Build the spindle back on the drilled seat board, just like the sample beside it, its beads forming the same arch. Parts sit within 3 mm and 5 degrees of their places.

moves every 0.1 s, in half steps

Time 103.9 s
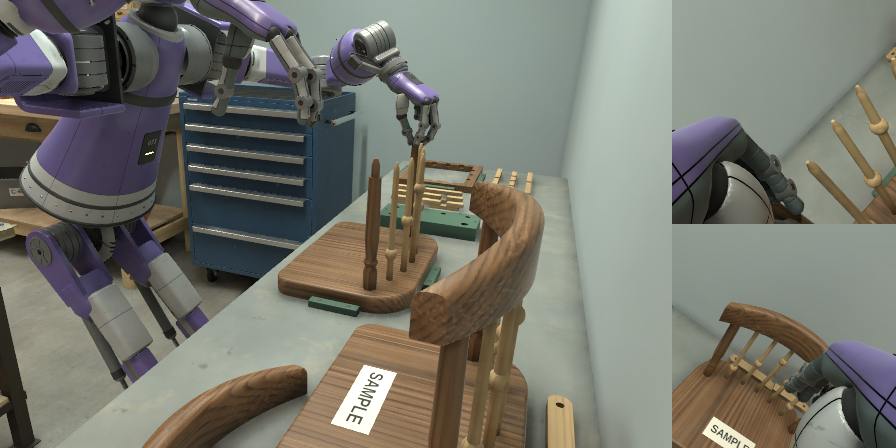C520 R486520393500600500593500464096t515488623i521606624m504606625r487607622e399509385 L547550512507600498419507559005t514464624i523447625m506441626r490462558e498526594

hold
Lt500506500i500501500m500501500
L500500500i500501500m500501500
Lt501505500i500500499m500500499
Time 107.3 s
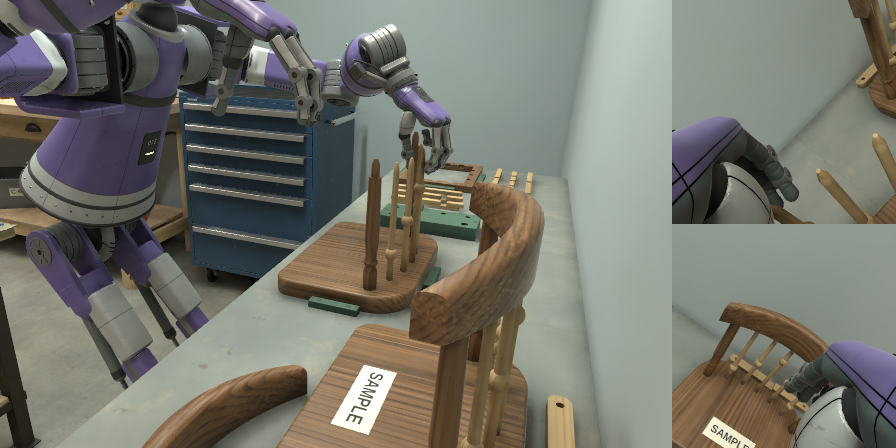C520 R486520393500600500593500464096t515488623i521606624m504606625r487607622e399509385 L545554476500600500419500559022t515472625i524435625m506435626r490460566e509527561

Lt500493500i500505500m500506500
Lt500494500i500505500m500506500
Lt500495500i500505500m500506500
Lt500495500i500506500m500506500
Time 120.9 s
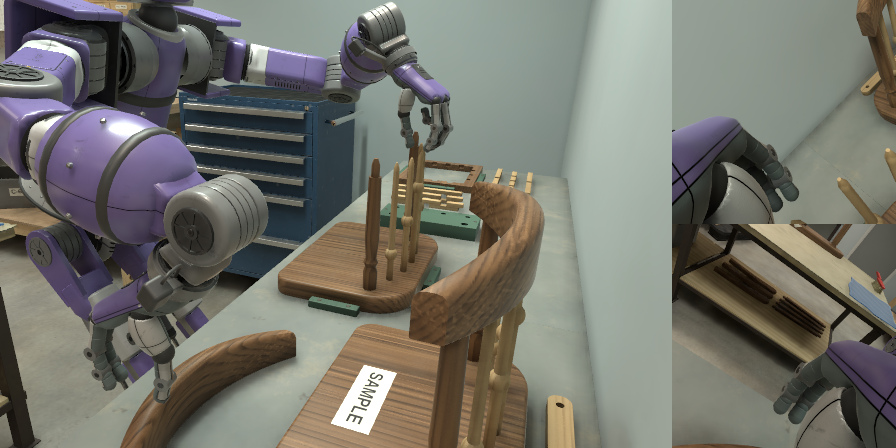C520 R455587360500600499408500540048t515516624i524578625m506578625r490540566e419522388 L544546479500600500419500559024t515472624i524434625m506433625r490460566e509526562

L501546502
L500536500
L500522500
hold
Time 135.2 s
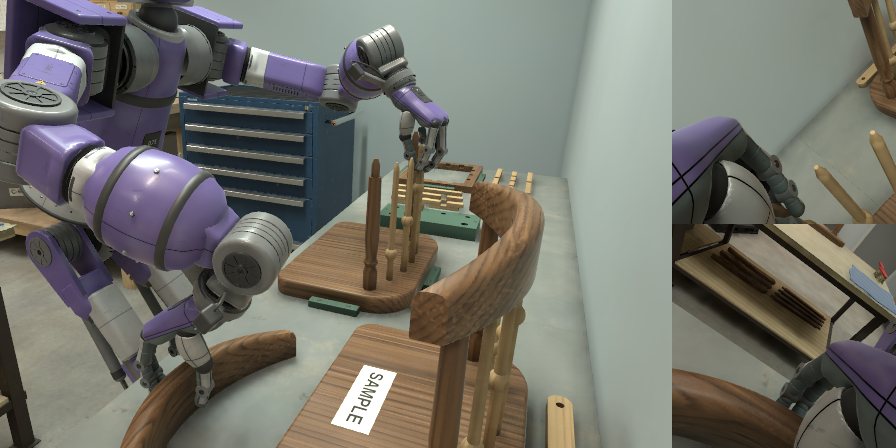C520 R460603377501600500408500539048t515516624i524578625m506578625r490540566e420527389 L544554476500600500419500559003t517463624i524449625m506443627r490464562e508530561

Lt499506501
Lt497507501
Lt497507501i500501500m500499500
Lt498506500
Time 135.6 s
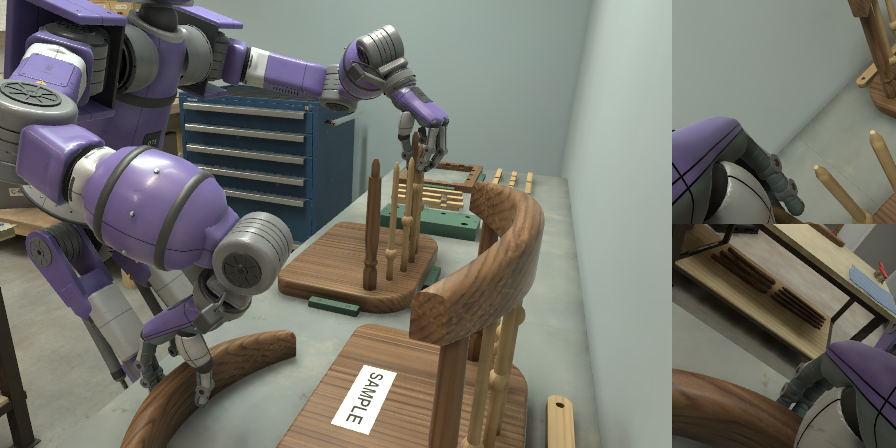C520 R460603377501600500408501539048t515516624i524578625m506578625r490540566e420527389 L544554476500600500419500559010t515470625i524448625m506444626r490464562e508530561

Lt498506500
Lt498506500
Lt499506500
Lt499506500
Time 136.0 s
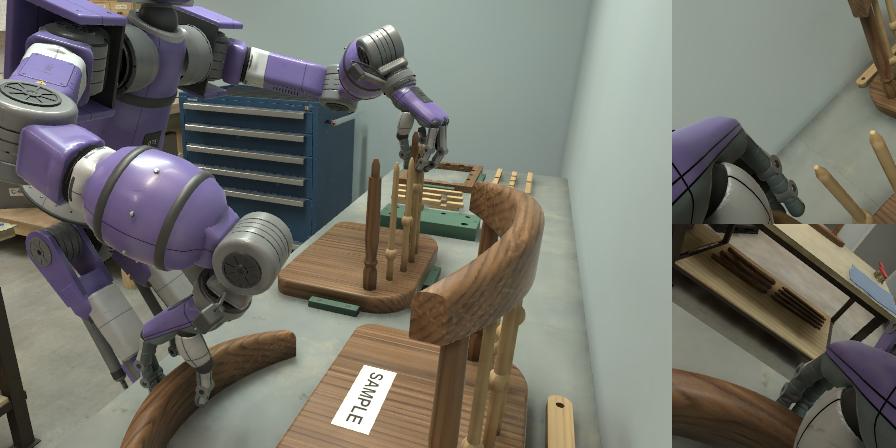C520 R460603377501600500408501539048t515516624i524578625m506578625r490540566e420527389 L544554476500600500419500559017t513477625i524449625m506443626r490464562e508530561

hold
hold
L501500497
hold
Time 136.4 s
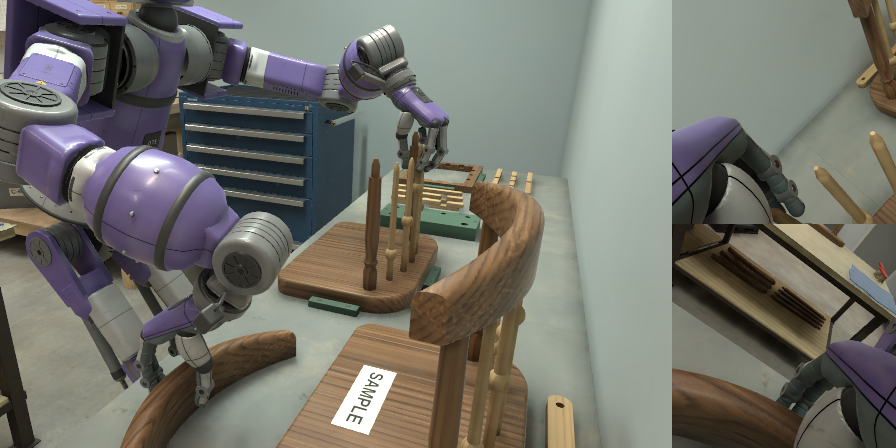C520 R460603377501600500408501539048t515516624i524578625m506578625r490540566e420527389 L544554476500600500419500559021t513481625i524449625m506443626r490464562e508530561

L503500498
L503500498
L503500498
L505500497
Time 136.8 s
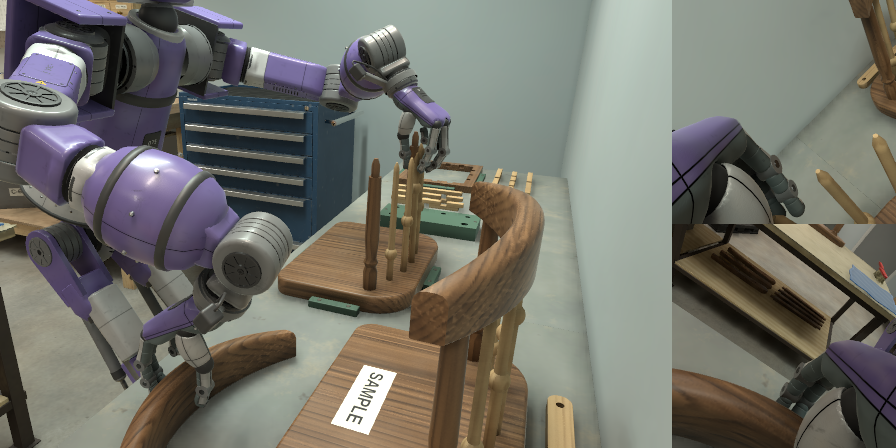C520 R460603377501600500408501539048t515516624i524578625m506578625r490540566e420527389 L545554476500600500419500559021t513481625i524449625m506443626r490464562e509530560

hold
hold
hold
hold
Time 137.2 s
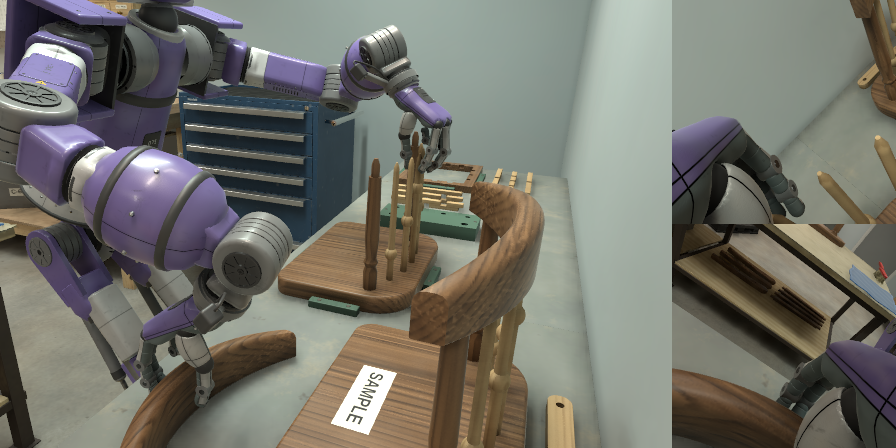C520 R460603377501600500408501539048t515516624i524578625m506578625r490540566e420527389 L545554475500600500419500559021t513481625i524449625m506443626r490464562e509530560

hold
hold
hold
hold
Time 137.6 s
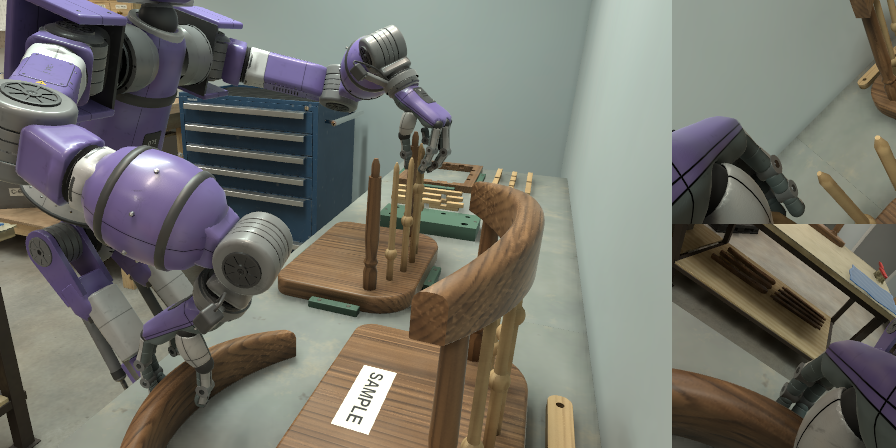C520 R460603377501600500408500539048t515516624i524578625m506578625r490540566e420527389 L545554475500600500419500559021t513481625i524449625m506443626r490464562e509530560

hold
hold
L502496499
L503490498
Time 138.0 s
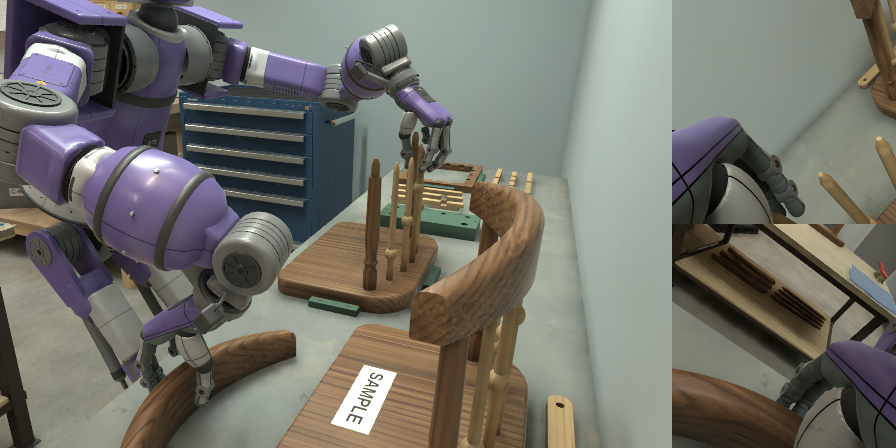C520 R460603377501600500408500539048t515516624i524578625m506578625r490540566e420527389 L546554475500600500419500559021t513481625i524449625m506443626r490464562e509530560

L502470496
L502448499
L500434500
L499432503e506458491
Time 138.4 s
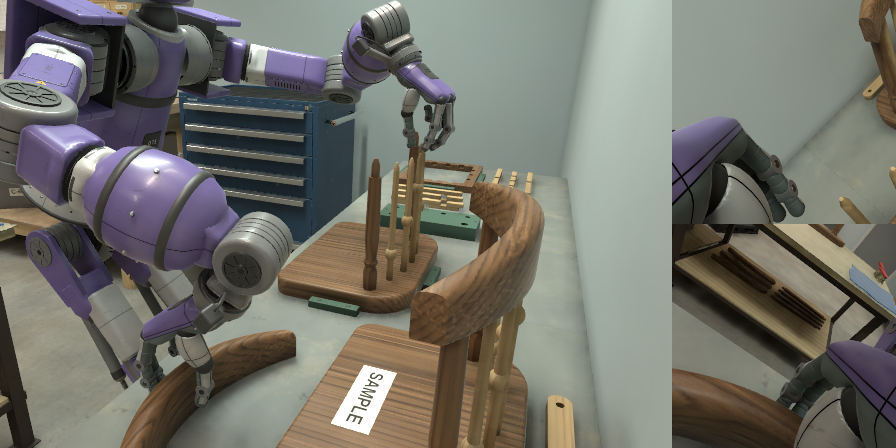C520 R460603377501600500408500539048t515516624i524578625m506578625r490540566e420527389 L546544475500600500419500559021t513481625i524449625m506443626r490464562e510525558

L499444513499504498500
L499460529496508498500
L497470556493512497500
L496476580490518495500
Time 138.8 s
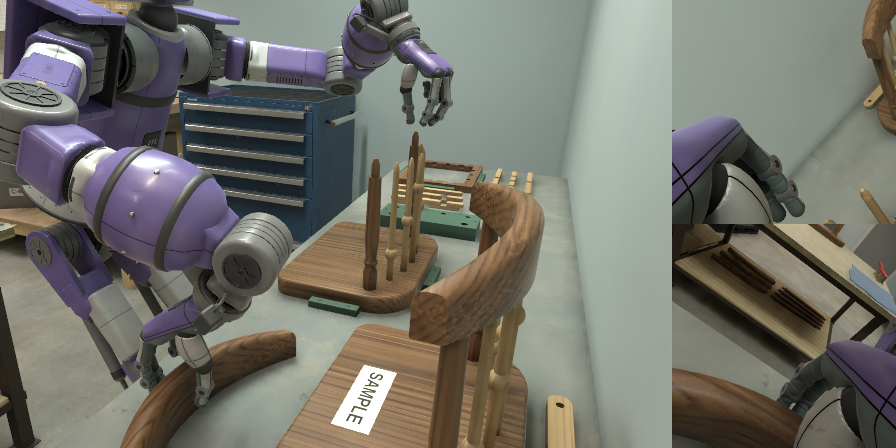C520 R460603377500600500408500539048t515516624i524578625m506578625r490540566e420527389 L545534484503600496424505564021t513481625i524449625m506443626r490464562e510521564

L495480598487522491500
L495482605486524492500
L493484606486526492500
L494486607486526492500
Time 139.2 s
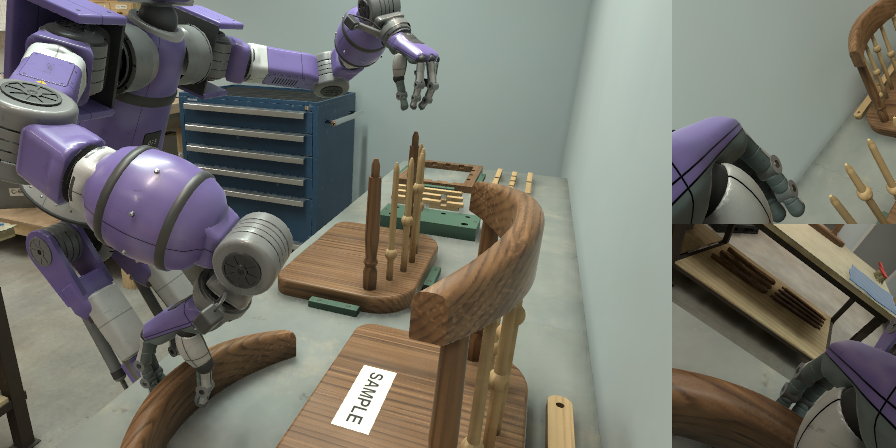C520 R460603377501600500408500539048t515516624i524578625m506578625r490540566e420527389 L544530506508598485437517576021t513481625i524449625m506443626r490464562e501524589

L496486606487524491500e435496604
L496488611487524491500
L493488610486526492500
L494488607486526492500
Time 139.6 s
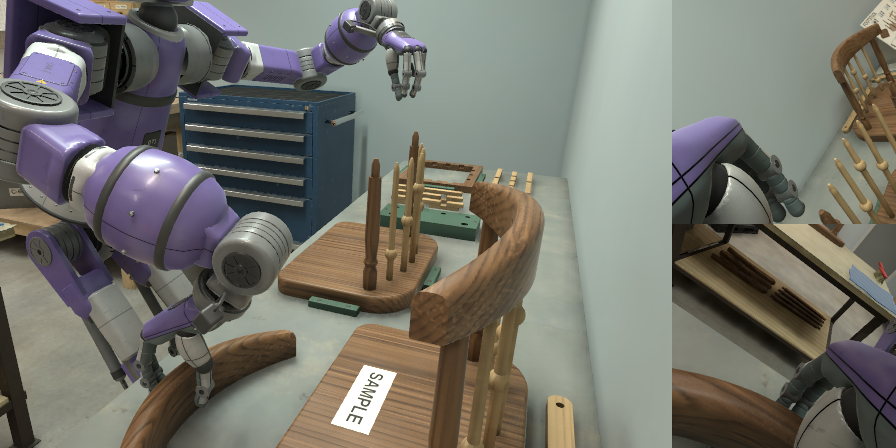C520 R460603377501600500408500539048t515516624i524578625m506578625r490540566e420527389 L542527530511596473454529584021t513481625i524449625m506443626r490464562e486523610

L496488606486526492500
L496492604487524494500
L497496601489524493500
L496502588489522493500
